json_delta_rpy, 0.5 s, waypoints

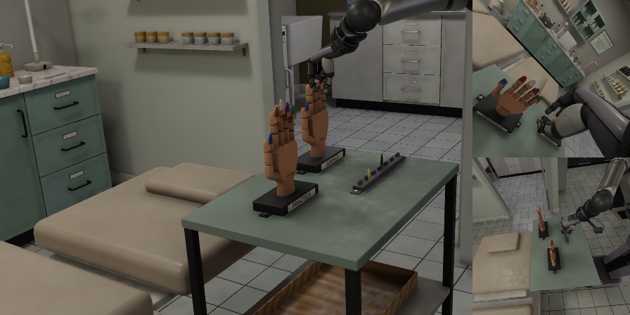R 516 -58 1146, 9 0 -100, 98 -17 8, 6, tips 13 26 105, 13 53 106, 5 37 62, -8 34 55. Base. Camera -180 1204 1468, 57 -76 -31, -81 -58 -8

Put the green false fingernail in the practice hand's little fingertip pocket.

{"done": true}
